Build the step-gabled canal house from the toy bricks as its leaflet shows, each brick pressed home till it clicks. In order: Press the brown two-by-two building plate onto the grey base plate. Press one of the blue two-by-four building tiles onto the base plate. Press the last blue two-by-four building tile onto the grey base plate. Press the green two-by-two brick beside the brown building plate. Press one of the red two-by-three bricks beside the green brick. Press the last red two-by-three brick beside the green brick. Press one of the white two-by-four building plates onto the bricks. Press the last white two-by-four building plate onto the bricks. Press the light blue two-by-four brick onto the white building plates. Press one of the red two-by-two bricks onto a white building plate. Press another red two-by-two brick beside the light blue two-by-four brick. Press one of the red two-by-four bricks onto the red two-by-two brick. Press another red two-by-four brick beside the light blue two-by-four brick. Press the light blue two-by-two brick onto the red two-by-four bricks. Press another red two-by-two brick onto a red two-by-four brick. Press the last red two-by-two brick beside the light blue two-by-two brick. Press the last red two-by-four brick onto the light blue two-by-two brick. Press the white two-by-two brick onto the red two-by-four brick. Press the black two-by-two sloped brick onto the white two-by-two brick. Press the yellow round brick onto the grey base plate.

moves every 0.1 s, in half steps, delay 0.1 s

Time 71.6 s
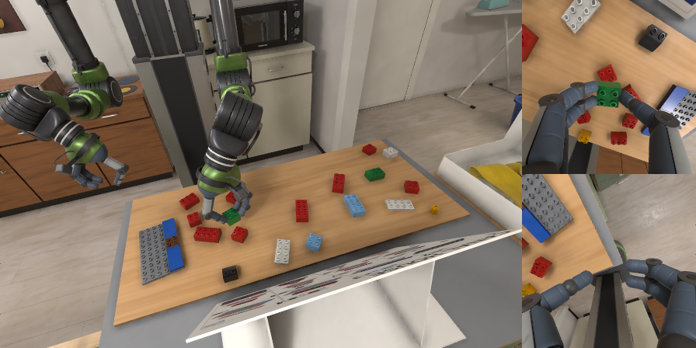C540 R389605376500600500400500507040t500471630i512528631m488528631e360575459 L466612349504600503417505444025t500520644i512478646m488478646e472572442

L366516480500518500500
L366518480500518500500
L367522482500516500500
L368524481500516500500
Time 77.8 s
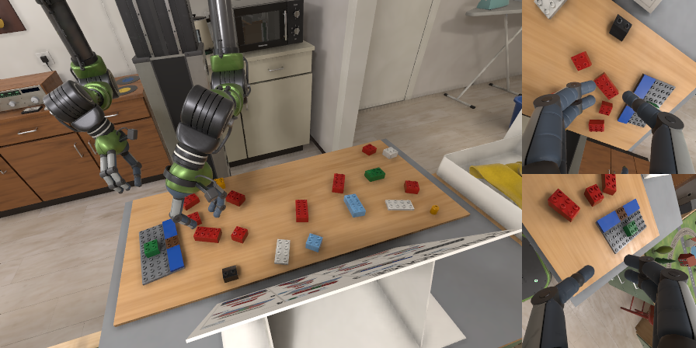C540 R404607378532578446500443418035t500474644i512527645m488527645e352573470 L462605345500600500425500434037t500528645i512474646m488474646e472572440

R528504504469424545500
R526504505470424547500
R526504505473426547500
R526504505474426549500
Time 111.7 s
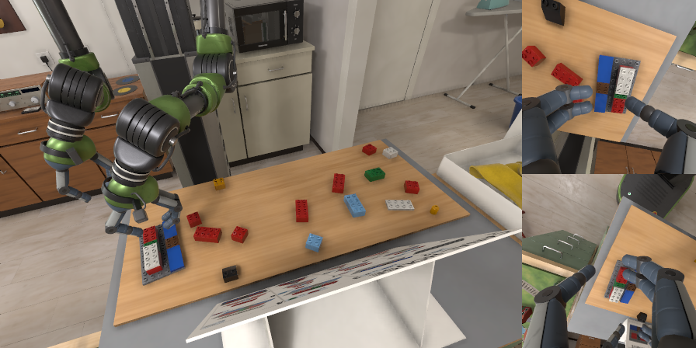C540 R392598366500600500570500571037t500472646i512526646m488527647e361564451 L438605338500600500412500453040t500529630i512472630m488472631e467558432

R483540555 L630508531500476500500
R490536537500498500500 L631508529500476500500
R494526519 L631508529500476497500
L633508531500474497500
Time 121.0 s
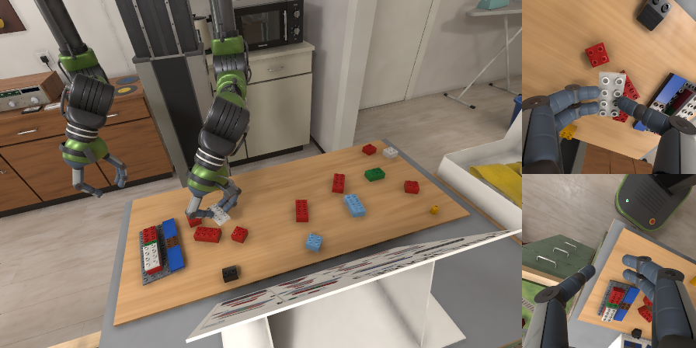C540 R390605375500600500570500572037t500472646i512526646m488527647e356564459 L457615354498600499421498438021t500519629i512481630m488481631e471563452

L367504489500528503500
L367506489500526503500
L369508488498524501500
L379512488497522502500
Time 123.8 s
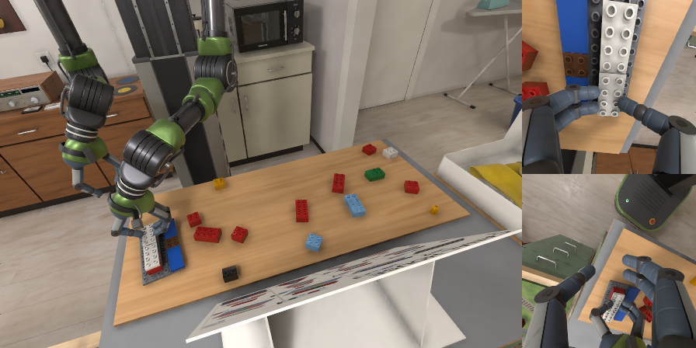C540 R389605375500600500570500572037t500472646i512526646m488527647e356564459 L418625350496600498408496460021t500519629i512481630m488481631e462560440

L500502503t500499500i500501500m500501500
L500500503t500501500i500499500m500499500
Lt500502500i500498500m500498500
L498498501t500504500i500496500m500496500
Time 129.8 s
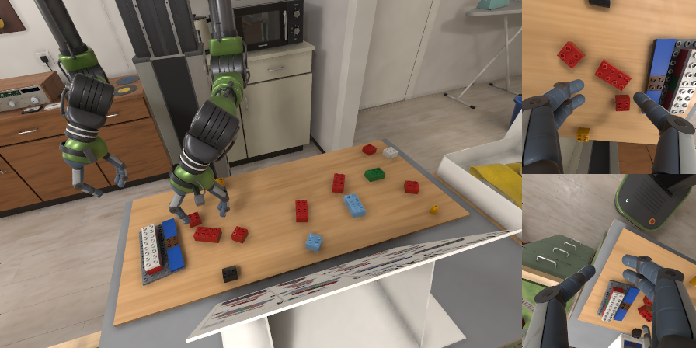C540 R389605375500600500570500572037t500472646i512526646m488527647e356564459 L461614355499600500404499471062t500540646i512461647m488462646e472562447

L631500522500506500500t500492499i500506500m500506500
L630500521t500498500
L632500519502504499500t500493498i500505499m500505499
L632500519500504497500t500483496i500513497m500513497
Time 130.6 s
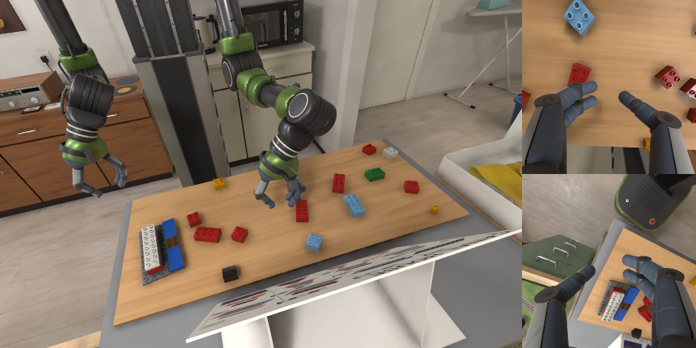C540 R390605375500600500570500572037t500472646i512526646m488527647e356564459 L504615361499600500403499476033t500524644i512474646m488475646e482561443

L630502521496508498500t500502500
L630504521495508496500
L628506522494508492500
L620508520494508492500
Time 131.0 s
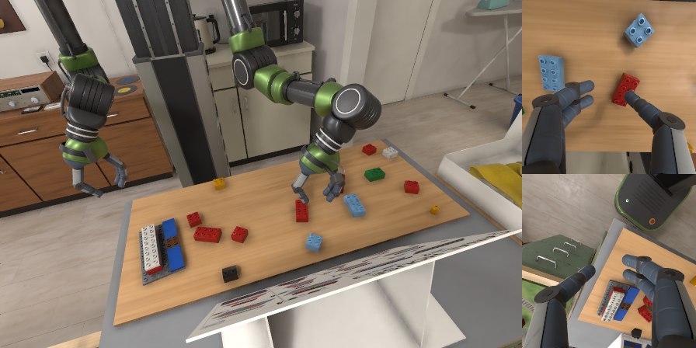C540 R390605375500600500570500572037t500472646i512526646m488527647e356564459 L527616365500600498402500480042t500530646i512472647m488471647e491558438

L606510518494510492500
L582514514503508500500
L559516509512506506500
L531510505
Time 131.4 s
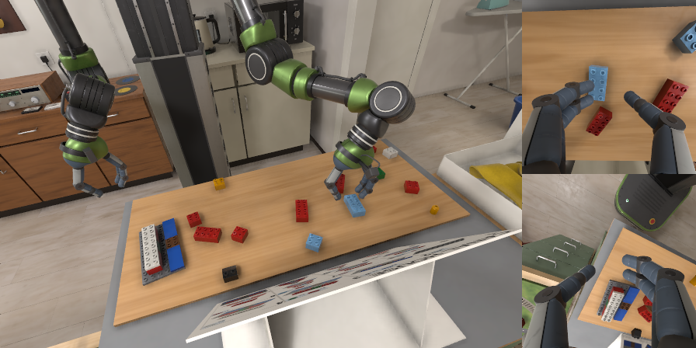C540 R390605375500600500570500572037t500472646i512526646m488527647e356564459 L547618368503600495401502485042t500530646i512471647m488471647e502553434

hold
L500498503
L497496502500500500500
hold
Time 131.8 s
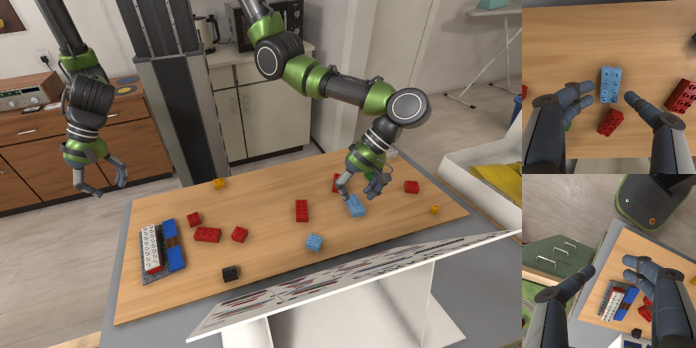C540 R390605375500600500570500572037t500472646i512526646m488527647e356564459 L551620368500600500401500486042t500530646i512471647m488471647e507549430

hold
L498518501
L496538501
L496548501
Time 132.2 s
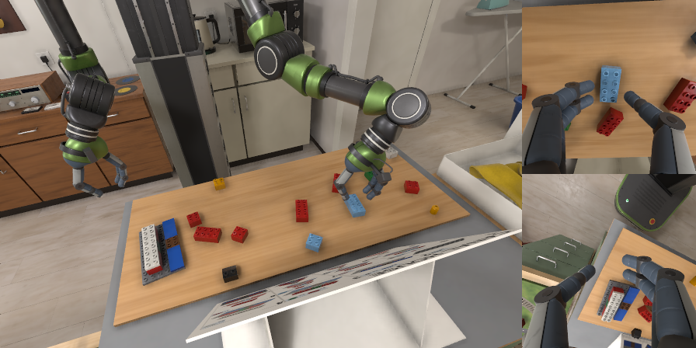C540 R390605375500600500570500572037t500472646i512526646m488527647e356564459 L551621368500600500401500486042t500530646i512471647m488471647e508549429

L497542502
L497524502
hold
hold
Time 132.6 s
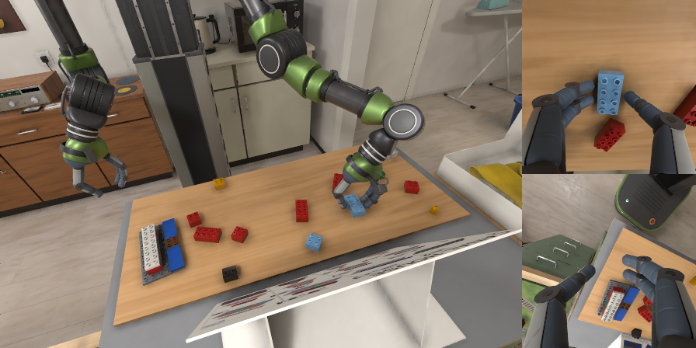C540 R390605375500600500570500572037t500472646i512526646m488527647e355564459 L551628368500600500401500486042t500530646i512471647m488471647e508548428

Lt500496500i500504500m500505500
L498500501t500489500i500511500m500511500
Lt500492498i500506499m500506499
Lt500498500i500502500m500503500
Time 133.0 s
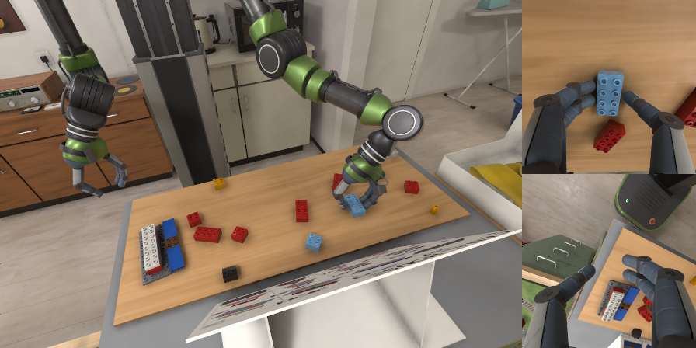C540 R390605375500600500570500572037t500472646i512526646m488527647e355564459 L551628368500600500401500486035t500526646i512475647m488475647e508548428

Lt500494498i500505498m500505498
Lt500482494i500514496m500515496
Lt500471487i500523492m500523492
Lt500470485i500524490m500525490
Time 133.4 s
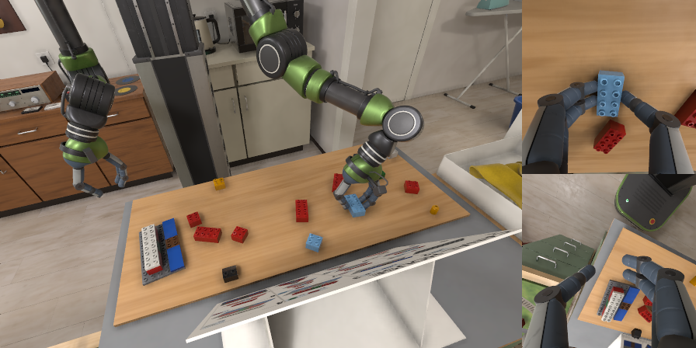C540 R390605375500600500570500572037t500472646i512526646m488527647e355564459 L551629368500600500401500486027t500522645i512478646m488478646e509548428

Lt500471486
hold
Lt500472487i500525490
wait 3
L497496502
L487482500500498500500
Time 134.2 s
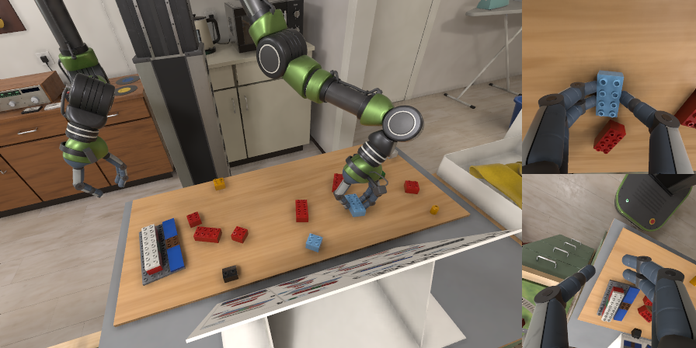C540 R390605375500600500570500572037t500472646i512526646m488527647e355564459 L551629368500600500401500486025t500521644i512479646m488479646e509548428

L473468497
L443460490500496500500
L414460484500494500500
L387462479502492499500
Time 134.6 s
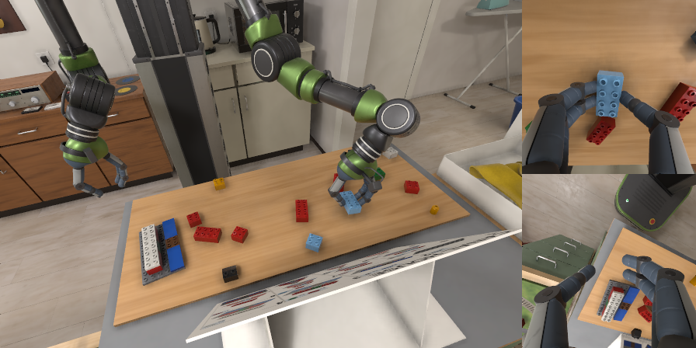C540 R390605375500600500570500572037t500472646i512526646m488527647e355564459 L543623366500600500401500484025t500521644i512479646m488479646e502552431

L374466479500492497500
L368470476500492500500
L365476476500492500500
L366478475500492500500
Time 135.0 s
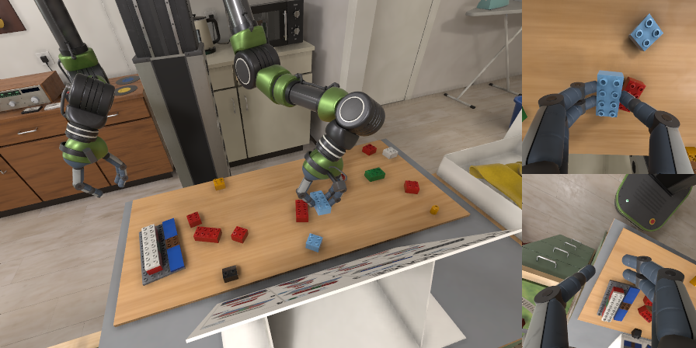C540 R390605375500600500570500572037t500472646i512526646m488527647e356564459 L521618362501600501402501479025t500521644i512479646m488479646e489558437

L365480476500494500500
L365482476
L365484476500496500500
L365486476500496500500
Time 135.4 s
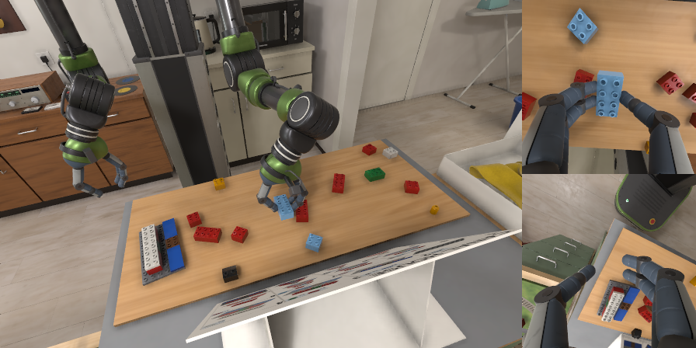C540 R390605375500600500570500572037t500472646i512526646m488527647e356564459 L497615357502600501403502476025t500521644i512479646m488479646e480561441

L365488476500494500500
L365488476
L365490476498494501500
L366492475497494500500
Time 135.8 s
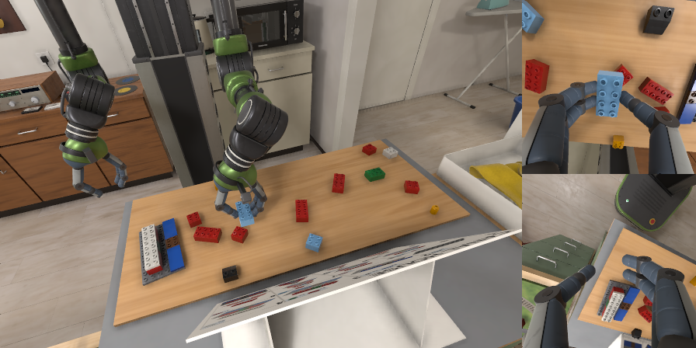C540 R390605375500600500570500572037t500472646i512526646m488527647e356564459 L473613352502600502404503473025t500521644i512479646m488479646e474561441

L365494473500494500500
L364494474500492500500
L364496474500492500500
L365500476498490501500
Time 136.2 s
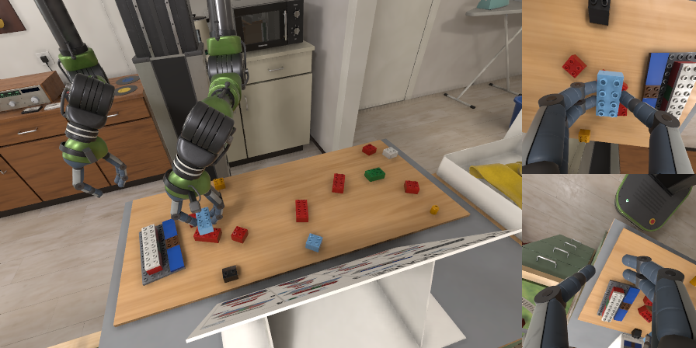C540 R390605375500600500570500572037t500472646i512526646m488527647e356564459 L453612348503600502405504469025t500521644i512479646m488479646e470561439

L368502476497490500500
L376508478498490501500
L390512480498490501500
L420520487500492500500t500473488m500525489
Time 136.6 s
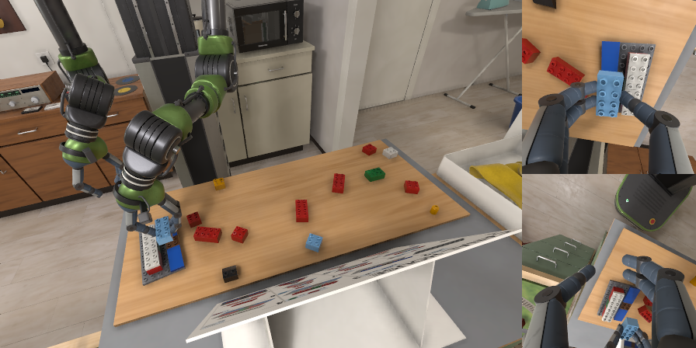C540 R389605375500600500570500572037t500472646i512526646m488527647e356564459 L428614343503600502407504463025t500521644i512479646m488479646e463558432

L450524493500494500500
L478518497
hold
hold
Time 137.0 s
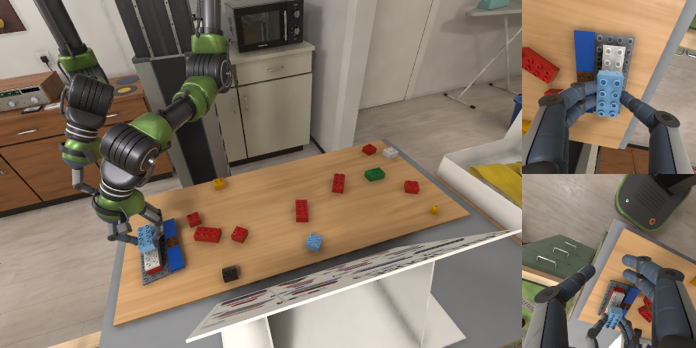C540 R389605375500600500570500572037t500472646i512526646m488527647e355564459 L421617342504600502408504461025t500521644i512479646m488479646e460557430

L500498503498500501500
hold
L500500503
L500512503
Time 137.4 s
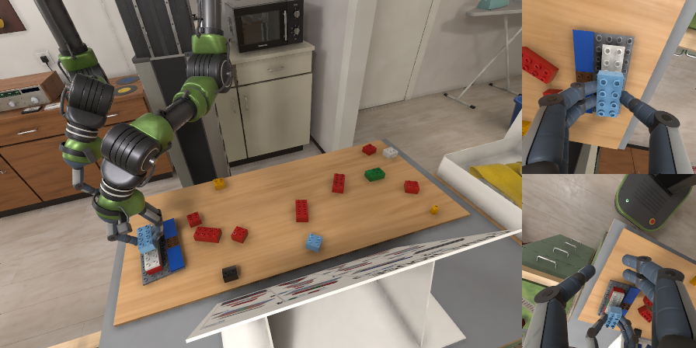C540 R389605375500600500570500572037t500472646i512526646m488527647e355564459 L421617342503600502408504461025t500521644i512479646m488479646e460557430

L500524503
L497522500
L498510497
L502500499
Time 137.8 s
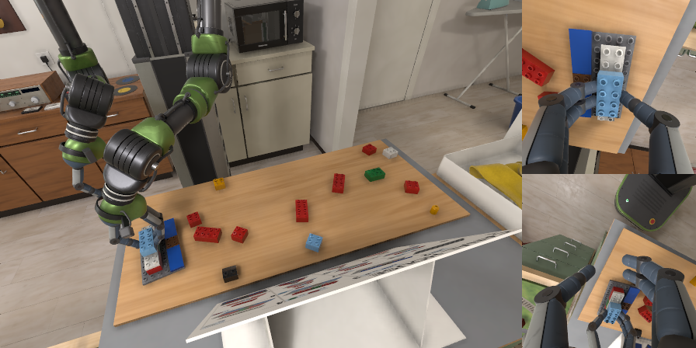C540 R389605375500600500570500572037t500472646i512526646m488527647e355564459 L421620342503600502408504461025t500521644i512479646m488479646e460557430

L506500501
L504500505
L499502506
L498510504
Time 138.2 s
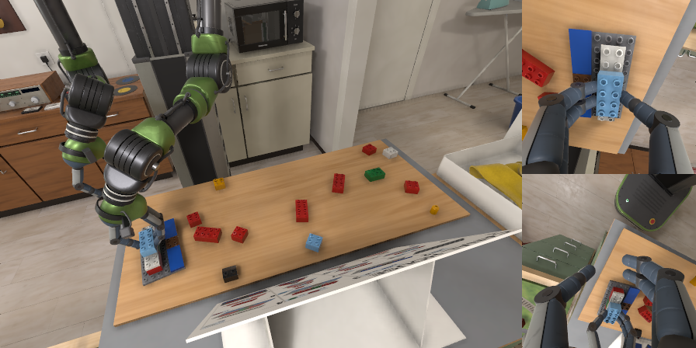C540 R389605375500600500570500572037t500472646i512526646m488527647e356564459 L421620341503600502408504461025t500521644i512479646m488479646e460557430

L500518503
L500526503
L500532503
L500532503t500472486i500524491m500524491
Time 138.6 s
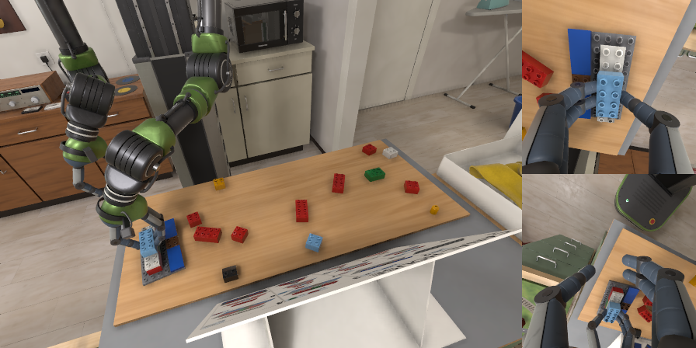C540 R390605376500600500570500572037t500472646i512526646m488527647e356564459 L421621341503600501408503460025t500521644i512479646m488479646e460557430

hold
hold
hold
Rt500498500i500503500m500502500 L504512505t500480492i500519494m500519494
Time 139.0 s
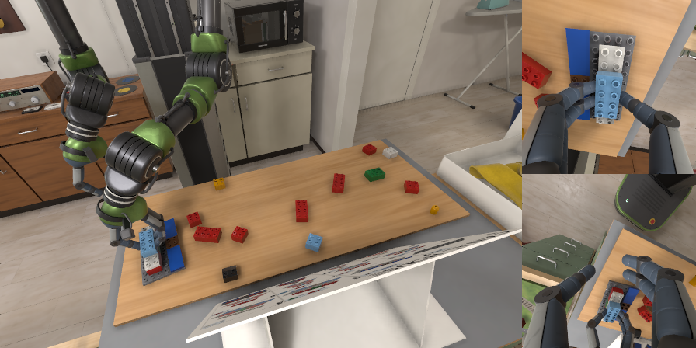C540 R389605376500600500570500572037t500472646i512526646m488527647e356564459 L420622341503600501408503460025t500519643i512477646m488477646e460557429

L504500505t500493498i500507499m500507499
Ri500502500 L502498503t500501500i500499500m500499500
L501494504
L502474503t500501500i500498500m500498500
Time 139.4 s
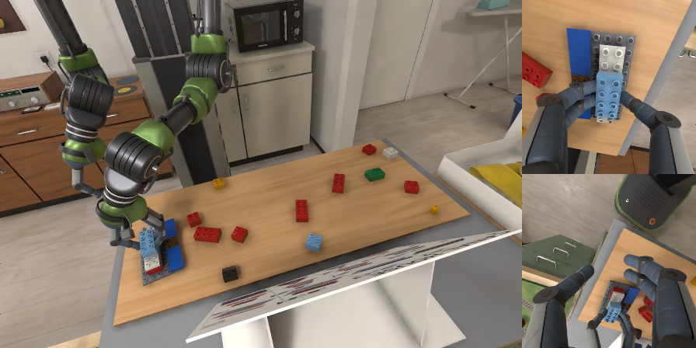C540 R389605375500600500570500572041t500470646i512529647m488528647e356564459 L421621341503600502408504461029t500522643i512476646m488476646e460557430

L506450505t500502500i500498500m500498500
L526422508498498501500t500503500i500497500m500497500
R504500502 L552410516500494500500
R520502497500502500500 L584416522500490500500t500504501i500498500
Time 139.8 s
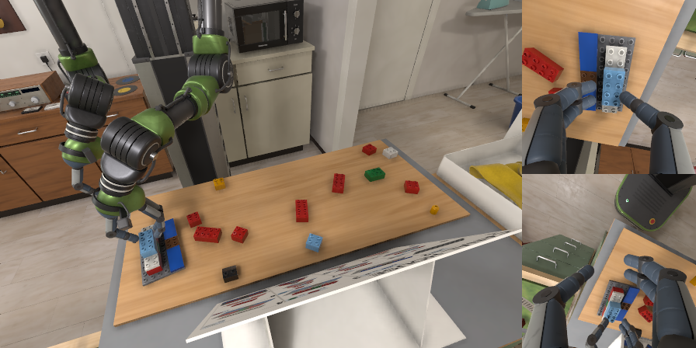C540 R389605375500600500570500572041t500470646i512529647m488529647e355564459 L423612342503600501408503460033t500524643i512474646m488474646e461558431

R541504492498504501500 L609430526500488500500t500504501i500498500m500498500
R568506487498508501500 L624452530500484500500t500504501
R587508483500512500500 L633466531500482500500t500503501
R604510480500516500500 L635478531500480500500t500502501
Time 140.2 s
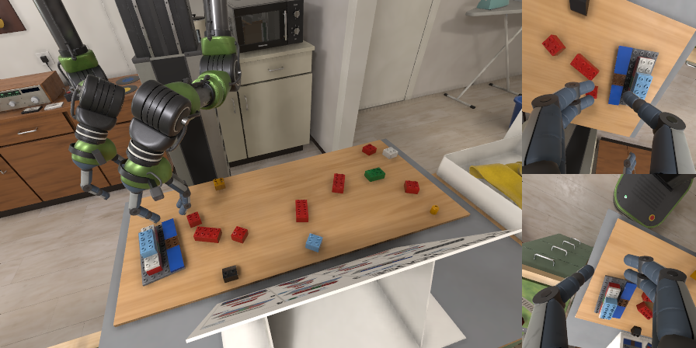C540 R397606373500600500572500569041t500470646i512529647m488529647e358564455 L442601346502600501412503453040t500528644i512471646m488472646e466560437

R612514476500518500500 L637484533500480500500
R616516476500520500500 L635492534500478500500
R616520476499522498500 L635496534499476498500
R615522477500524497500 L635500534499476498500
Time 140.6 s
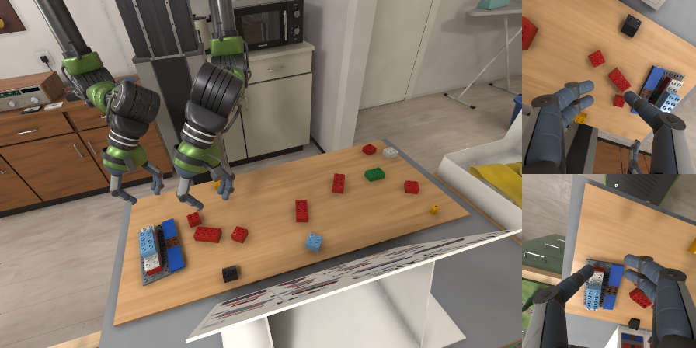C540 R419609368499600500580501560041t500470646i512529647m488529647e373563439 L469598353501600501420501440042t500530645i512471646m488471646e473562446

R610526478500526497500 L635502534500474497500
R600530480500524500500 L634506533502474499500
R584534482500520500500 L634508533500474500500
R560536487500514500500 L634512533500474500500
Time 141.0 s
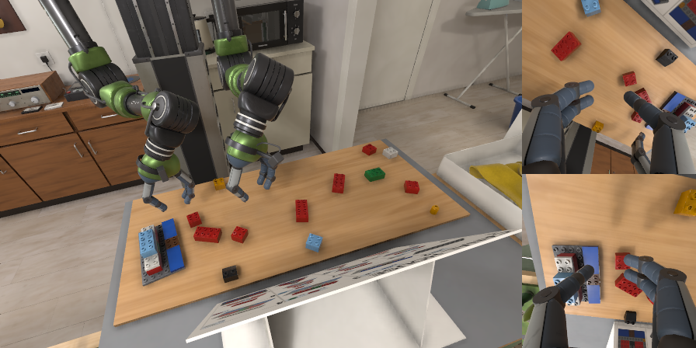C540 R438615364499600500588501547041t500470646i512529647m488529647e388557429 L493599358501600501430501428042t500530645i512471646m488471646e476563449

R537532493500510497500 L634512533499474498500
R516520498 L634514533499476498500
R504510502499502498500 L632514534499476498500
L632516534499476498500
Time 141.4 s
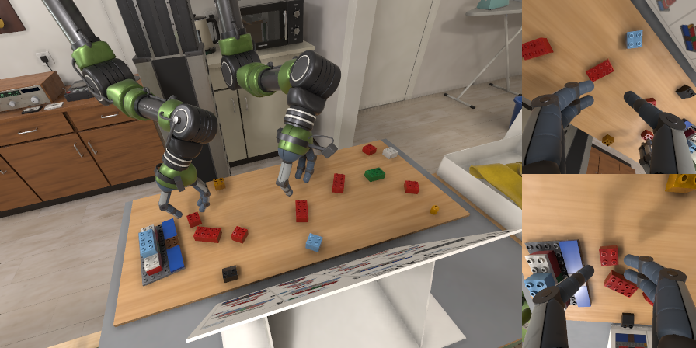C540 R443619363500600500590500543041t500470646i512529647m488529647e392555426 L514602363500600500440501420042t500530645i512471646m488471646e479563449

R497500502 L632518534500476497500
L634520533500478497500
L633522531500480500500
L633522531500480500500
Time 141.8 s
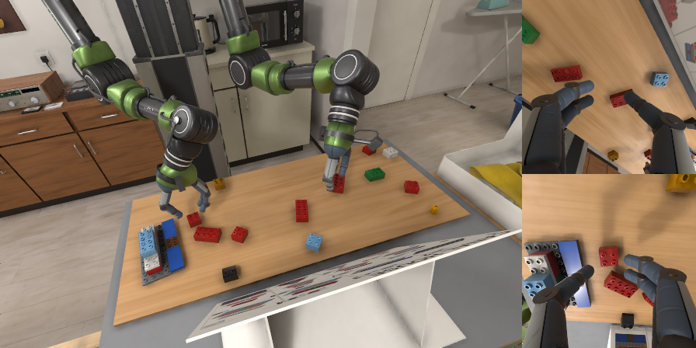C540 R443619363500600500590500543041t500470646i512529647m488529647e392555426 L538605368501600500452501412042t500530645i512471646m488471646e486561447

L631522532500482500500
L631524535499482498500
L631526532499484498500
L631528532499486498500
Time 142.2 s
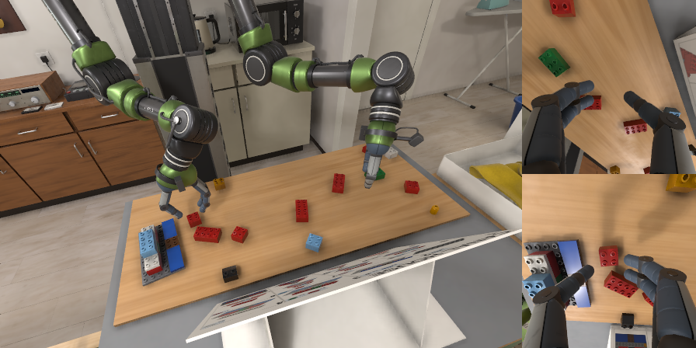C540 R443619363500600500590500543041t500470646i512529647m488529647e392555426 L564611375499600500464500407042t500530645i512471646m488471646e501556442

L628528532500486497500
L621530532502488499500
L609530529500490500500
L584526522499494498500
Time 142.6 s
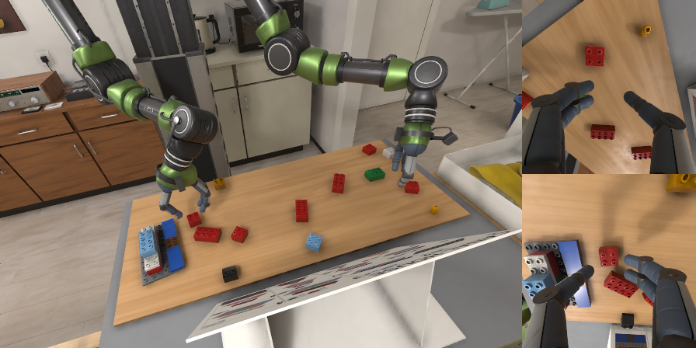C540 R443619363500600500590500543041t500470646i512529647m488529647e392555426 L584616379499600500470500405042t500530645i512471646m488471646e513550439

L559522516499496498500
L530512510
L512504506
hold
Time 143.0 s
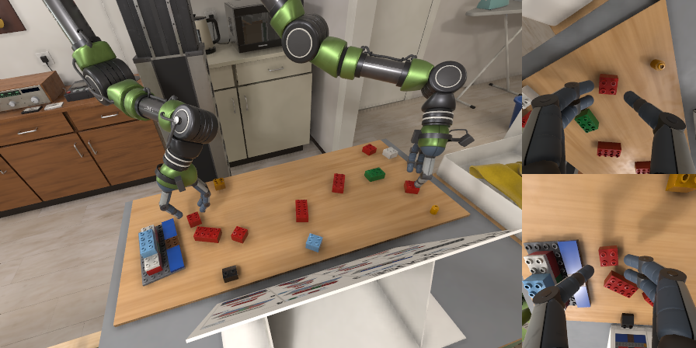C540 R443619363500600500590500543041t500470646i512529647m488529647e392555426 L595620382499600500472500404042t500530645i512471646m488471646e525542437

hold
hold
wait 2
L496496501
L493496500
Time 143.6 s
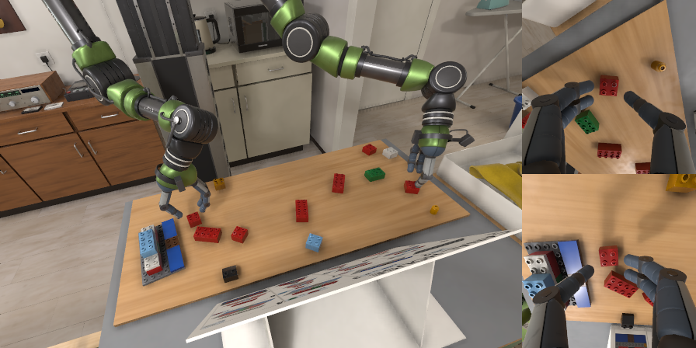C540 R443619363500600500590500543041t500470646i512529647m488529647e392555426 L595620382500600500472500404042t500530645i512471646m488471646e525542437

hold
hold
hold
hold
R496520505 L498518504
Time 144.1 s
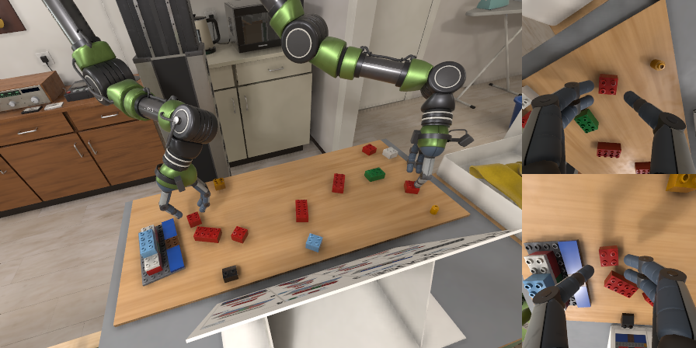C540 R443619363500600500590500543041t500470646i512529647m488529647e392555426 L594620381500600500472500404042t500530645i512471646m488471646e524542437

R496538508 L498538504
R494548509 L495546504
R496542505 L497540502
R497528502 L497524502
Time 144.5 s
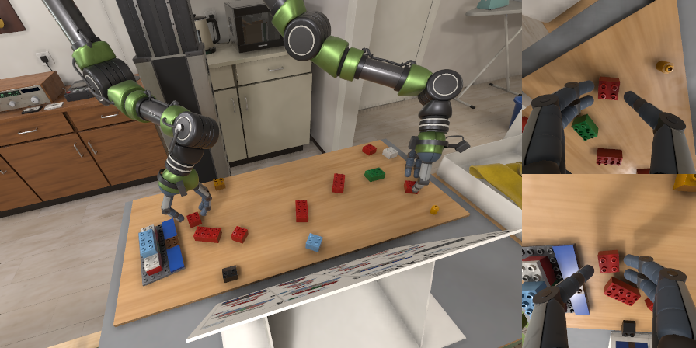C540 R443626364500600500590500543041t500470646i512529647m488529647e392555426 L594626382500600500472500404042t500530645i512471646m488471646e527539436

hold
hold
Rt500504500i500496500m500496500 Lt500496500i500504500m500503500
Rt500511500i500489500m500489500 L497498502t500489500i500511500m500511500
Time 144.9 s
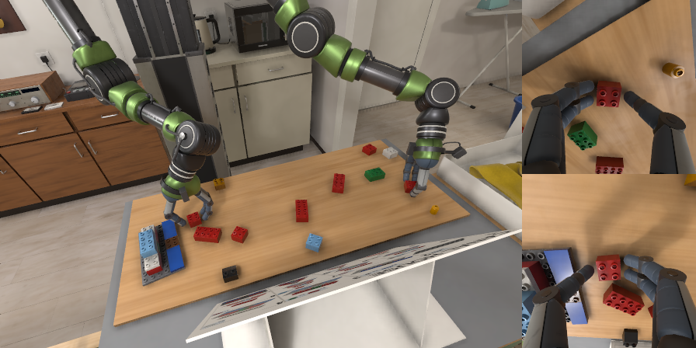C540 R442628364500600500590500543041t500470646i512529647m488529647e392555426 L594629382500600500472500404042t500530645i512471646m488471646e528539435

R498500501t500508498i500494499m500494499 Lt500493498i500505499m500505499
Rt500502500i500498500m500498500 Lt500498500i500502500m500501500
Rt500506498i500496499m500495499 Lt500494498i500504499m500504499
Rt500518494i500486496m500486496 Lt500483494i500514496m500514496
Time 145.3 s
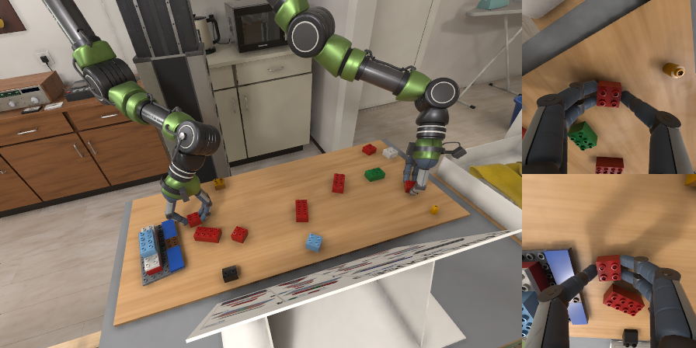C540 R442628364500600500590500543029t500476645i512523646m488523646e392555426 L594629382500600500472500404030t500523645i512477646m488476646e528538435

Rt500529487i500478492m500477492 Lt500472488i500523492m500522493
Rt500530485i500476490m500475490 Lt500471486i500524490m500524491
hold
Rt500528487 Lt500473487i500524491
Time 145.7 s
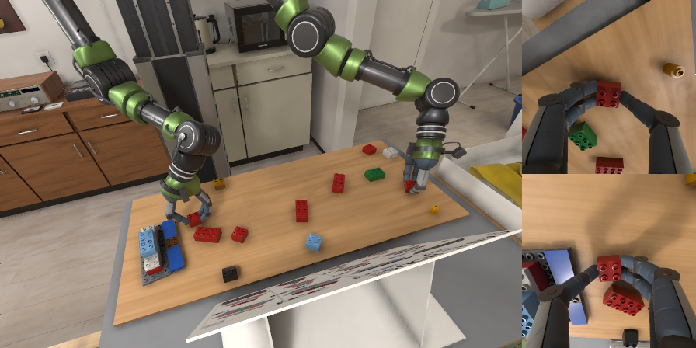C540 R443629364500600500590500543025t500480644i512522646m488522646e392555426 L594629382500600500472500404025t500520644i512478646m488478646e528538435

Ri500475490
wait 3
R497496502
R494480502
R489462498
R471442491
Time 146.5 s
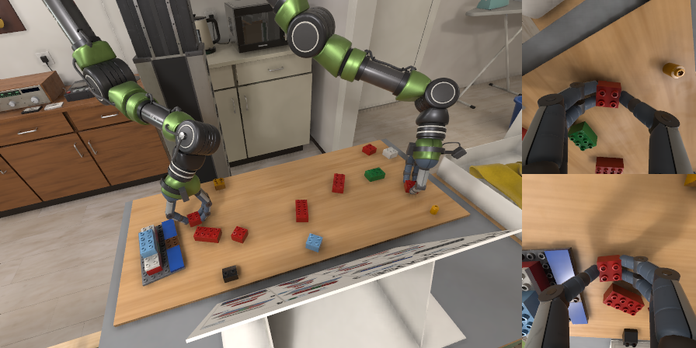C540 R442627364500600500590500544025t500480644i512522646m488522646e391555426 L594629382500600500472500404025t500520644i512478646m488478646e528539435

R448432481500502497500
R421434471502502496500
R404442464502502496500
R399458461502502496500
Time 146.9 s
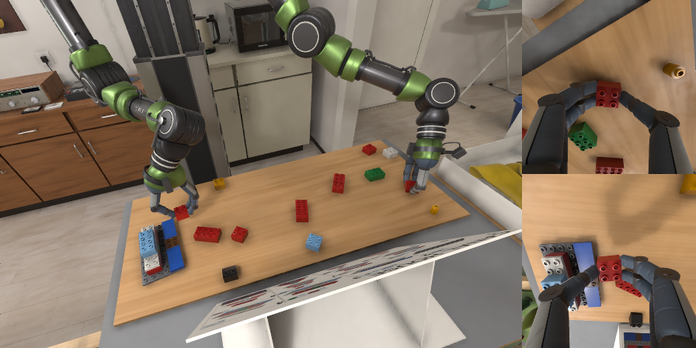C540 R435617361501600500590499543025t500480644i512522646m488522646e386558428 L594629382500600500472500404025t500520644i512478646m488478646e528539435

R405474463502504499500
R427492472502504499500 L498498501
R451504484 L498498501
R474508492
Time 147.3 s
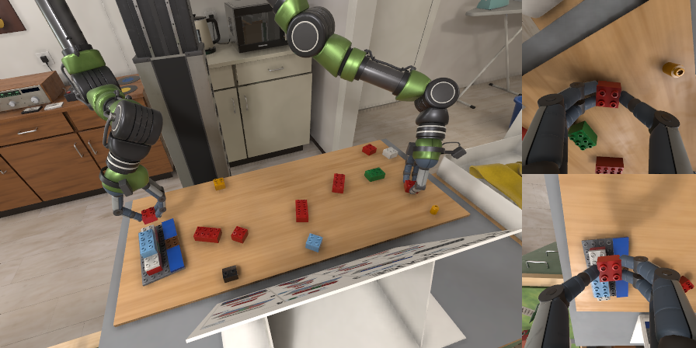C540 R418612354503600502591496541025t500480644i512522646m488522646e378560429 L594629382500600500472500404025t500520644i512478646m488478646e528538435

hold
hold
hold
hold
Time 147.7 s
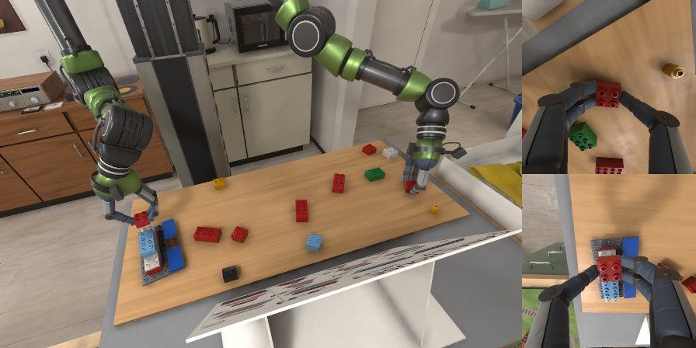C540 R416613353503600502591497541025t500480644i512522646m488522646e378560429 L594629382500600500472500404025t500520644i512478646m488478646e528538435

hold
R496518501
R494536499t500527488m500474489
R496542498
R496534498
R498518497499500498500 Lt500474488i500525490m500524490
